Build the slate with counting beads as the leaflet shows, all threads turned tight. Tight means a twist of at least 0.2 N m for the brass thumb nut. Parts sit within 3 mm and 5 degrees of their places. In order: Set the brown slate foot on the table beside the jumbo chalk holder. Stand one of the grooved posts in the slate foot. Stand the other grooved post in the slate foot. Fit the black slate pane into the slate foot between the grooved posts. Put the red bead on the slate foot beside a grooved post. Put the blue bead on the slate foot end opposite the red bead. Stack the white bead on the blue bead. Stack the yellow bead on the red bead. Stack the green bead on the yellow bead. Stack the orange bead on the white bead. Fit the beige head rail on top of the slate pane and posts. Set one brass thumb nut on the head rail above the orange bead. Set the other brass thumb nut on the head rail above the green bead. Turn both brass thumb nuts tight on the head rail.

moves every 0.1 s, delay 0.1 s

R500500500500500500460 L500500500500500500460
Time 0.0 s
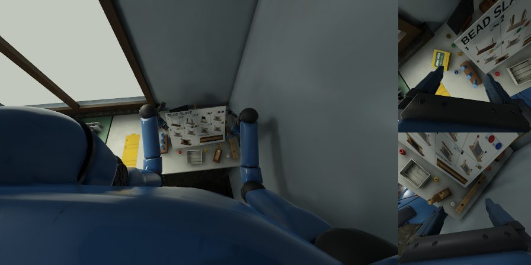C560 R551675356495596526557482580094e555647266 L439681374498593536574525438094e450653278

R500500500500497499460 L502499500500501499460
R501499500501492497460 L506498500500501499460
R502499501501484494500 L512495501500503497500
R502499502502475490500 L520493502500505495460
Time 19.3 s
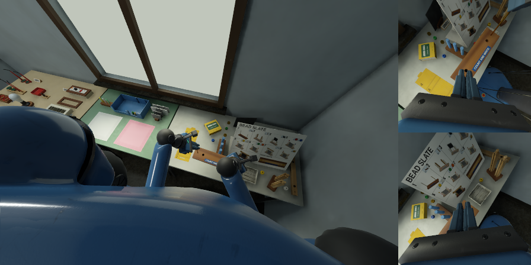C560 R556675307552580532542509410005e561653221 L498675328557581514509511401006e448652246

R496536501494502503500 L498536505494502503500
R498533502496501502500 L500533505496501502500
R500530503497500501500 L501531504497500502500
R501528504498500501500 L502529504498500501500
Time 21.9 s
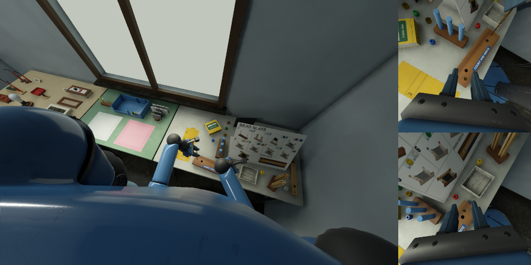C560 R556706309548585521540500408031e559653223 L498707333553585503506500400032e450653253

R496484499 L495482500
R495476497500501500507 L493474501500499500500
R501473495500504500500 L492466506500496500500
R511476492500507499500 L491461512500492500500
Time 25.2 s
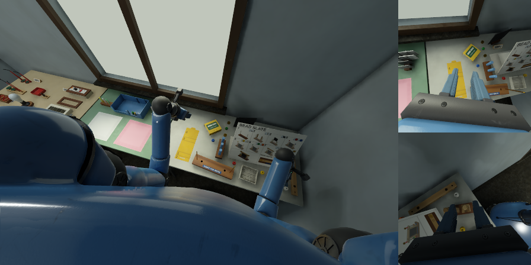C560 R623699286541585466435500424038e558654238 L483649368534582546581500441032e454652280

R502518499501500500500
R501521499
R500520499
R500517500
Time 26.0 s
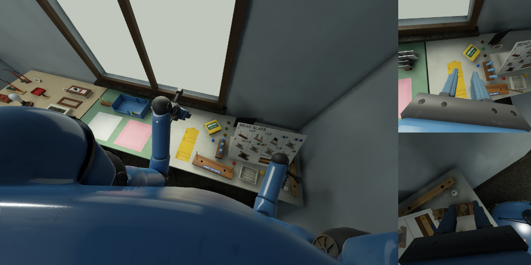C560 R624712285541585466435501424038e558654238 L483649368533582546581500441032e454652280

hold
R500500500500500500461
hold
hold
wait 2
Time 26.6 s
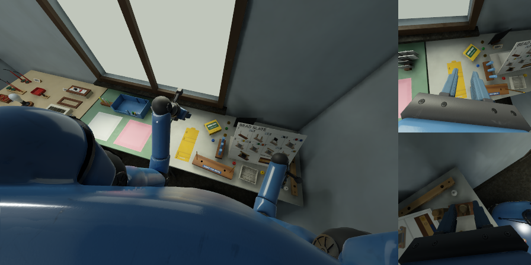C560 R624712286541585466435501424032e559654238 L483649368534582546581500441032e454652280

hold
R500499500
R500495500
R500489500
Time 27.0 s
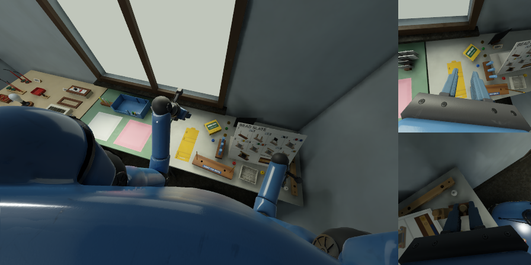C560 R624712286541585466435501424021e558654238 L483649368533582546581500441032e454652280

R499483499
R500479499
R500482500
R500487500
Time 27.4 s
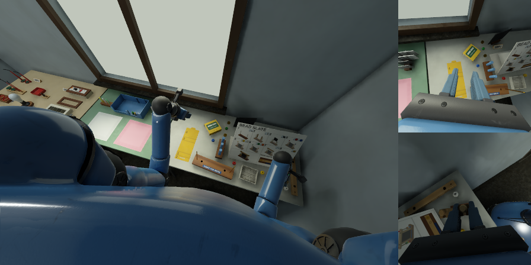C560 R624704285541585466435501424021e558654237 L483649368534582546581500441032e454652280

hold
R500498500
hold
hold
R497500503502501500500
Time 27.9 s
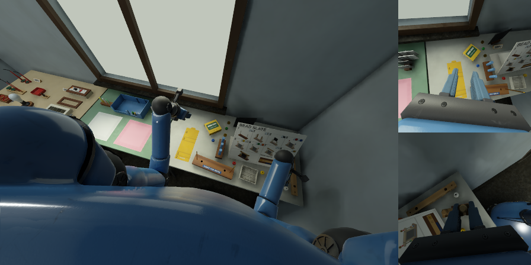C560 R624702285541585466435501424021e558654237 L483649368533582546581500441032e454652280

R492500507505504499500
R483499515510509497500
R474498522515514496500
R467497527519517497500
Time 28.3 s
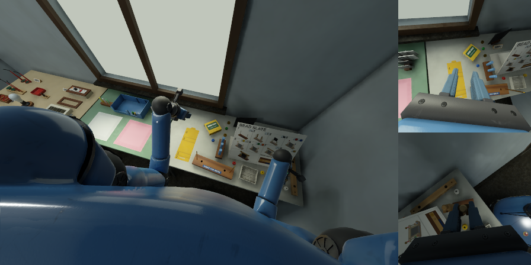C560 R620702289540587470430508429021e557654237 L483649368533582546581500441032e454652280

R461497529521520498500
R457496527522522500500
R455495525522523502500
R453494523521523504500
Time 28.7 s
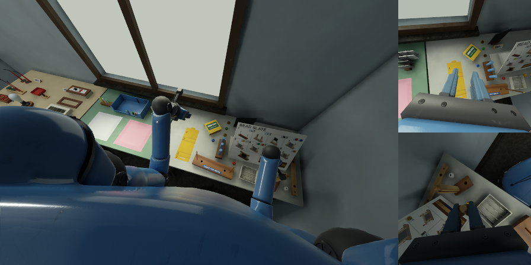C560 R604700301537592486414529458021e556654234 L483649368533582546581500441032e454652280

R450494520520524506500
R448493516519524508500
R447492513517524510500
R446491509515525512500
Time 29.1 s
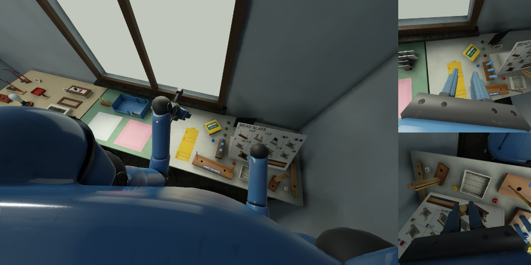C560 R582698310529596503404529500021e555654230 L483649368533582546581500441032e454652280

R445490506513526513500
R445489502511526515500
R444488497510525516500
R444488492507525517500
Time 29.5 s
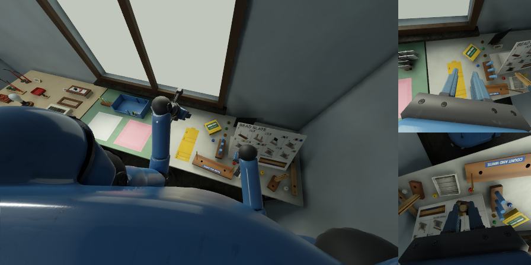C560 R559693313514598514409507541021e555654227 L483649368533582546581500441032e454652280

R445488490505526518500
R449491492502526519500
R453497496499525519500
R460505505497525519500
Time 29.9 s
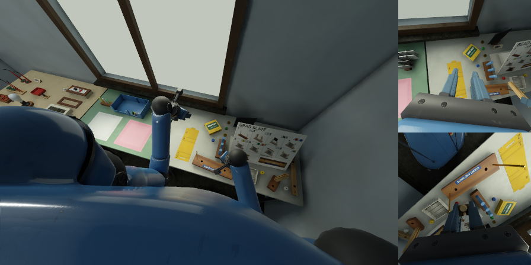C560 R535689309496598520433482572021e557653224 L483649368533582546581500441032e454652280

R466513513496525519500
R470517519494525518500
R473517522493525518500
R476516522492525518500
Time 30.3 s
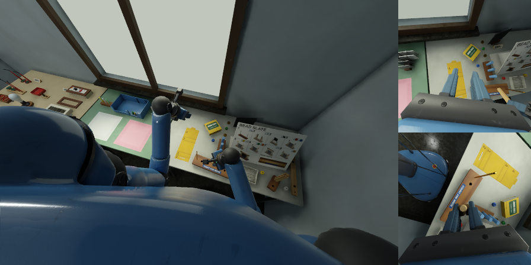C560 R519693314477595519470475592021e556654228 L483649368533582546581500441032e454652280

R478515521492525517500
R480513520491525516500
R482512520490524516500
R486509517491520513500
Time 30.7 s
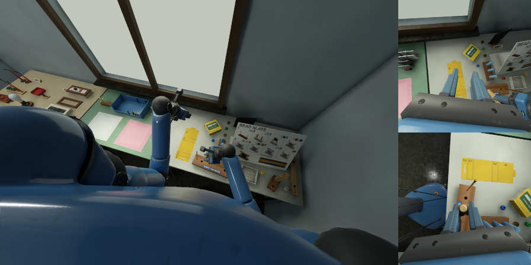C560 R509700323460590519512485598021e554654235 L483649368533582546581500441032e454652280

R490506513493515510500
R494503508496510506500
R497501503499505503500
R499500501500502501500
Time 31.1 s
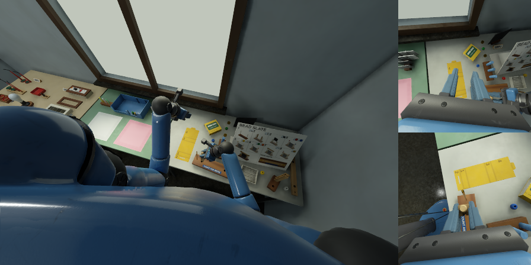C560 R504703329451585520537500593021e553654239 L483649368533582546581500441032e454652280

R500500500
hold
hold
hold
hold
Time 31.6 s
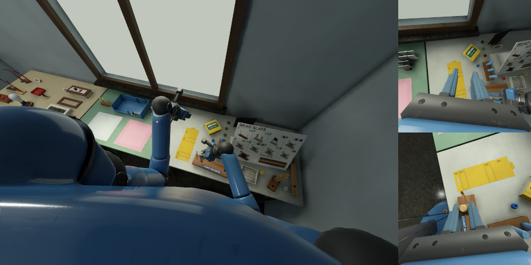C560 R504703329450584521538500592021e553654240 L483649368534582546581500441032e454652280

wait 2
R500500500
R500502500
R500503500
R500504500
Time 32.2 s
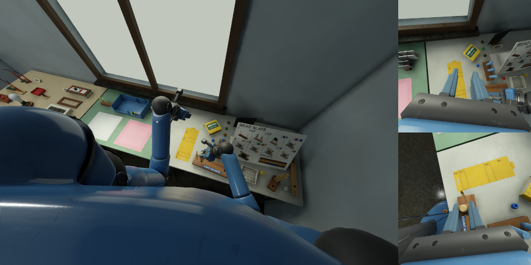C560 R504704329450584521538500592021e553654240 L483649368534582546581500441032e454652280

R501505500499500500500
R501505500
R500505500
R500505500
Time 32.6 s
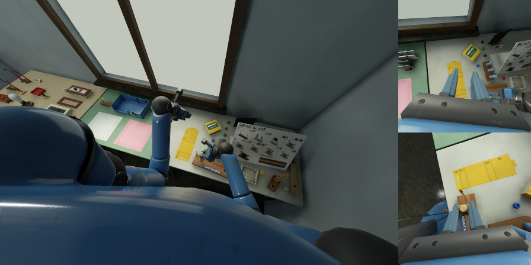C560 R504706329450585520538501592021e553654240 L483649368534582546581500441032e454652280

R500505499
R500506499
R500506500
R500505500
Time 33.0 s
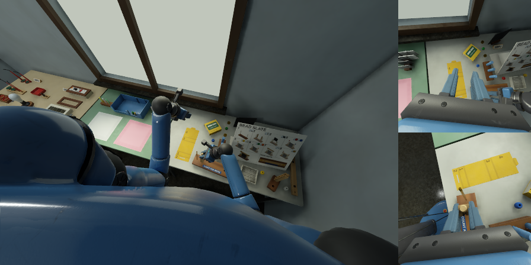C560 R504709329450585520538501592021e553654240 L483649368534582546581500441032e454652280

R500505500
R500505500
R500504500
R500503500
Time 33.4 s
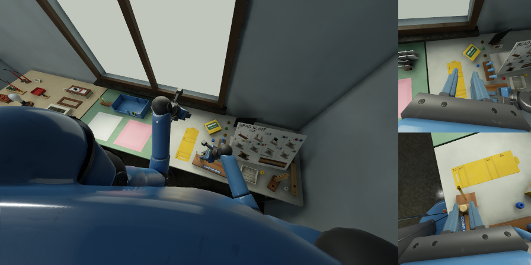C560 R504711329450585520538501592021e553653240 L483649368534582546581500441032e454652280

R500502499
hold
hold
R500501500500499499513
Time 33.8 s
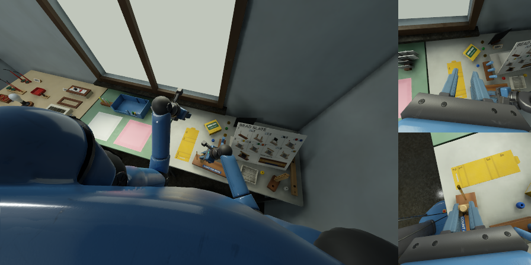C560 R504712329450584520538501592021e553653240 L483649368534582546581500441032e454652280

hold
hold
hold
hold
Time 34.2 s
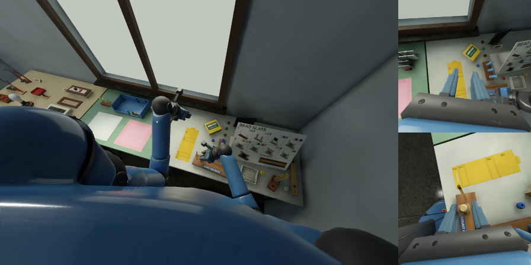C560 R504712329451585520537500593034e553653241 L483649368534582546581500441032e455652280

R500499500
R501496499
R502492499
R505484498
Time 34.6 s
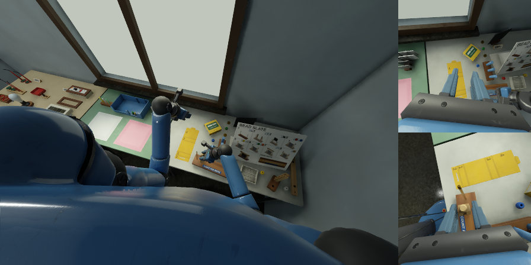C560 R505711329451585520538500593034e553653240 L483649368534582546581500441032e454652280

R509474497500501501500
R513465498500502501500
R518460500500504501500
R525457505502507501500
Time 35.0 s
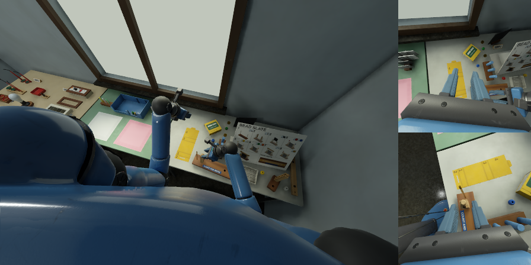C560 R509698328451584521540500592034e554654238 L483649368534582546581500441032e454652280

R531457510503511502500
R536456514503513503500
R538456516504515503500
R539455518504516502500
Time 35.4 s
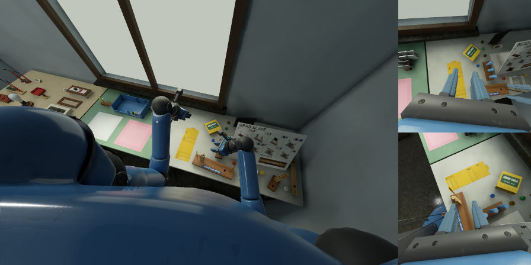C560 R524679333452581533555498584034e555654237 L483649368534582546581500441032e454652280

R540455518504516502500
R540455517504516503500
R540456517504516503500
R541455517504516502500
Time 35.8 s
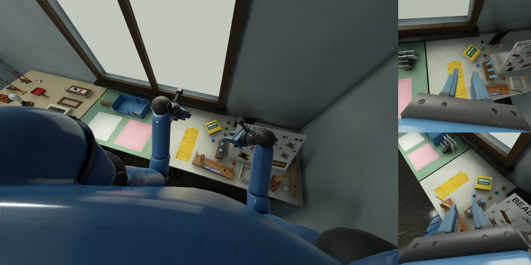C560 R541659340459577549574496568034e556653241 L483649368534582546581500441032e454652280

R541455516505516502500
R541456516505516503500
R541456516504516503500
R541455516504516502500
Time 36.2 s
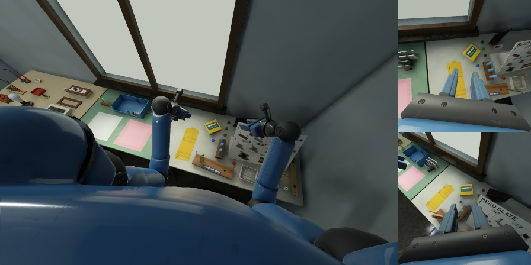C560 R560640347470572563588496547034e560652252 L483649368534582546581500441032e454652280

R541455516504516502500
R541455516504516503500
R541455515505515503500
R540457514505515502500
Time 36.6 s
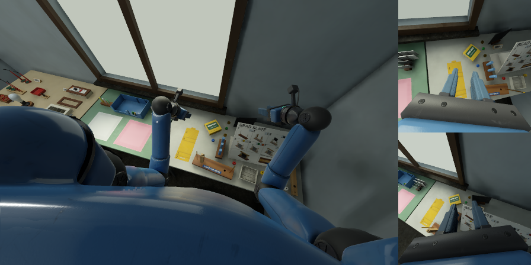C560 R578620354483567573597498525034e569646266 L483649368534582546581500441032e454652280

R536461513504514502500
R529468510503511502500
R519478506502508501500
R510488503
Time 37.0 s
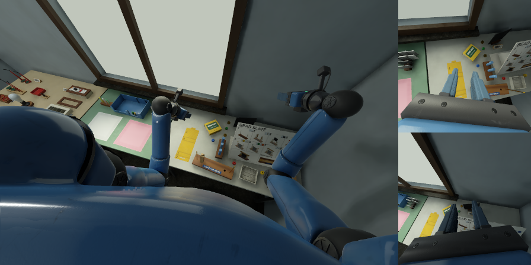C560 R592604359495562578600500506034e577638278 L483649368533582546581500441032e454652280

R503496501501502500500
R500499500
R500500499500500500500
hold
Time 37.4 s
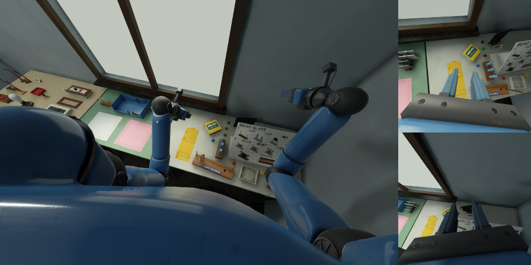C560 R594602360497561579600500503034e579637280 L483649368534582546581500441032e454652280

R500500500
B501500496
B506501484
B512502468
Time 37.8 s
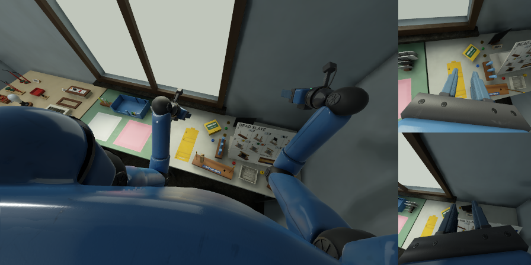C560 R594602360497562579600500504034e579637280 L483649368534582546581500441032e454652280

B518503453
B521504442
B524504435
B525504434
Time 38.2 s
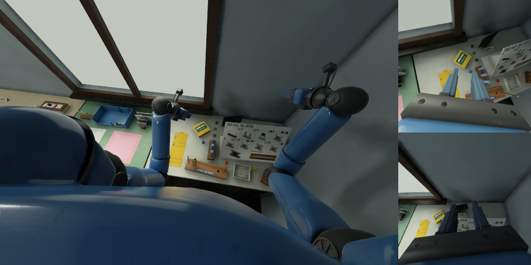C560 R594602360497562579600500504034e578637281 L483649368534582546581500441032e453652278

B523503438
B520503445
B515502457
B509502472
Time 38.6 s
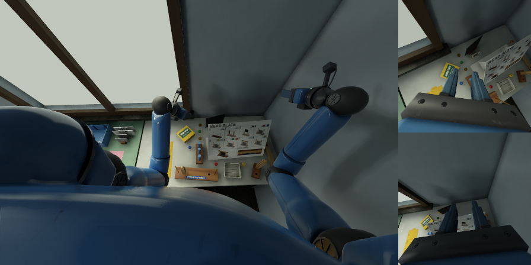C560 R594603359497562579600500504034e578637279 L483649368533582546581500441032e453652278

B503501489
hold
hold
hold
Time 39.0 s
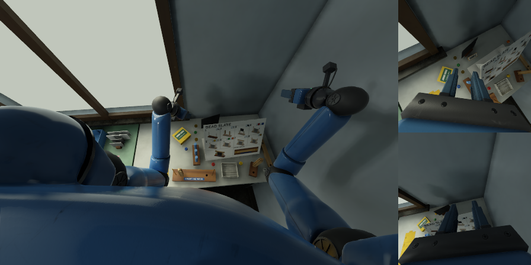C560 R594602360497562579600500504034e579637280 L483649368533582546581500441032e454652280

hold
hold
hold
R500504500e500504500 L500504500e500504500
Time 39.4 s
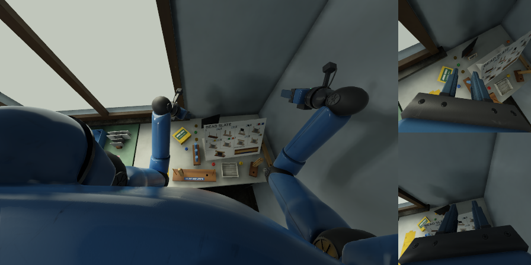C560 R594602360497562579600500504034e579637280 L483649368533582546581500441032e454652280

R499510499e500511500 L499511499e500511500
R499517499e500518500 L499518499e500518500
R499523500e499523498 L500523500e500521498
R500526500e498524497 L500525500e500522497
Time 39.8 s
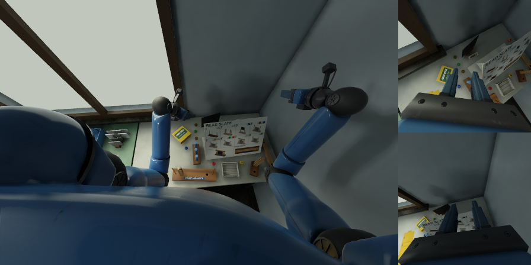C560 R594603360497562579600500504034e579636280 L483650368534582546581500441032e455651280

R501524500e499522498 L500523500e500521498
R501520500e500520500 L500520500e500520500
R500519500e500520500 L500520500e500520500
R499519499e500520500 L500520499e500520500
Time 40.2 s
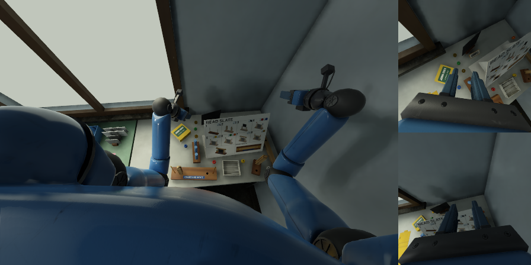C560 R594604360497562579600500504034e578637278 L483651368533582546581500441032e454651279

R499520499e500520500 L500520499e500520500
R500519500e500520500 L500519500e500520501
R500516500e502518503 L500516500e500519503
R500509500e503512505 L500509500e501515505
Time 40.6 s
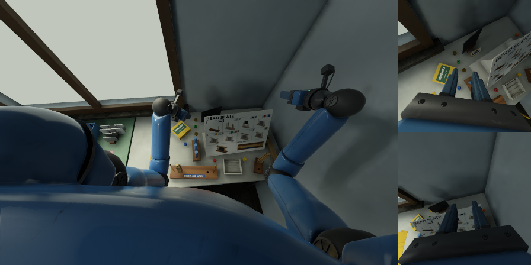C560 R594604360497562579600500504034e578637279 L483651368534582546581500441032e454651279

hold
hold
hold
hold
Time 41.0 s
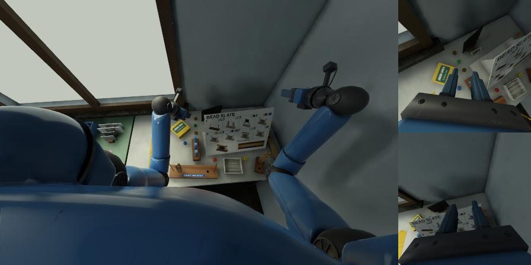C560 R594602360497562579600500504034e579637280 L483649368533582546581500441032e454652280

hold
R507500497500502500500 L505500497500502500507
R515500492500504500500 L513500494500505500500
R527500485500506500500 L527501486500510501500
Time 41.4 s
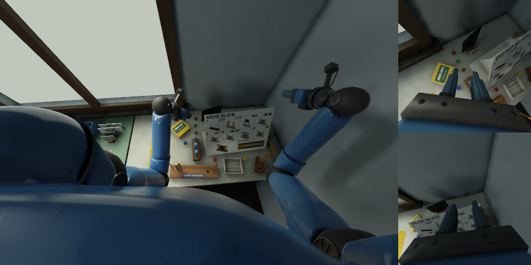C560 R596602359499562579600500502034e579637279 L485649367534582545580500439032e455652280

R538500479500509500500 L539502477499516501500
R548500474500512500500 L547502469499520501500
R552500471500513500500 L550502465499522501500
R553500470500513500500 L550504466499522501500
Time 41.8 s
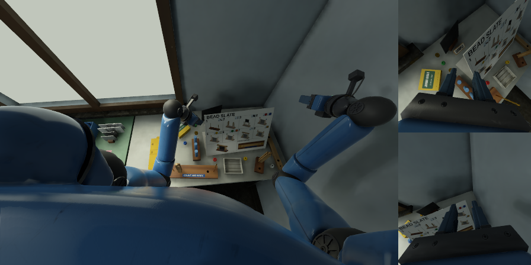C560 R613602349510562578599500487034e585637275 L502650356543583535562501422039e457653278

R553500471500513500500 L550506471499522501500
R548500473500512500500 L552510483499520500500
R541501476500511499500 L554513494499518500500
R530501483500508499500 L557515500500517500500
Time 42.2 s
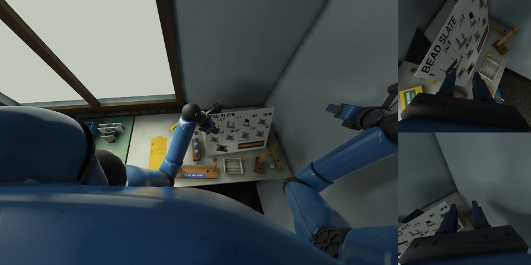C560 R635602337524561575595501469034e593637268 L525654346550584519535501406039e461652279

R519500490499505500500 L559515500500516499500
R508499496 L559515497499515499500
R503499498 L559514494499515500500
L560514488500514500500
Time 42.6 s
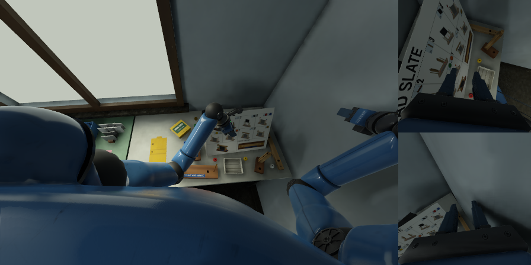C560 R642603333528562573593500464033e597637266 L551660345553584506511500401039e472649287

R503499499501501499500 L560513483500514500500
L558512479500514500500
L556511476500514500500
L554511471500514500500
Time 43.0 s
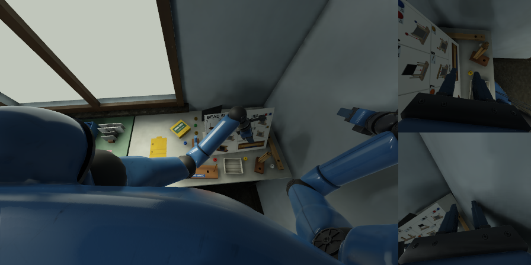C560 R642603333529562573593500463033e596637266 L576666337553585494490500401039e485643292

L550510468501513500500
L542508471501511500500
L532505476500509499500
L520503484500505499500
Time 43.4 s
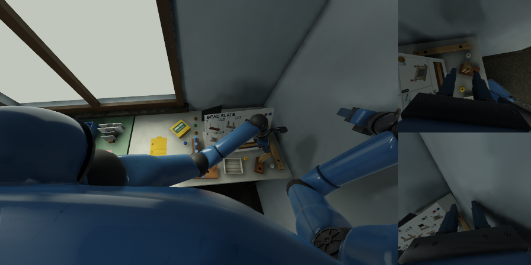C560 R642603333529562573593500464033e596637265 L596670324550585485471500404039e498636292

L510501492500502500500
L504500497500501500500
hold
hold
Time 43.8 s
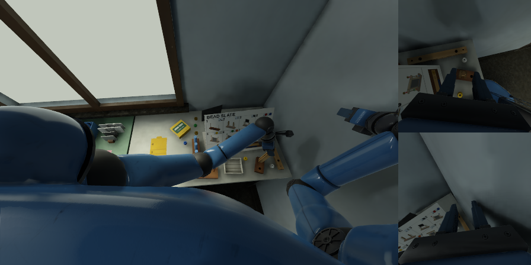C560 R642603333529562573593500464033e596637265 L600671321550585483468500405039e502634292

hold
hold
hold
L501500499
L501500498
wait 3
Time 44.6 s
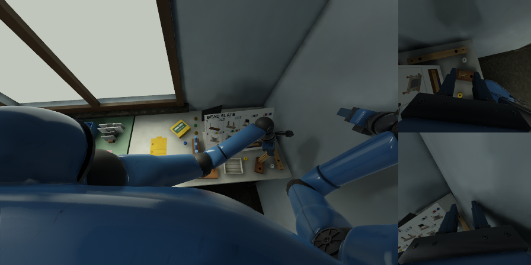C560 R642603333529562573593500464033e596637265 L600671321550585483468500405039e502634291

L503502499
L504504499
L505508499
L505513498
L504518498
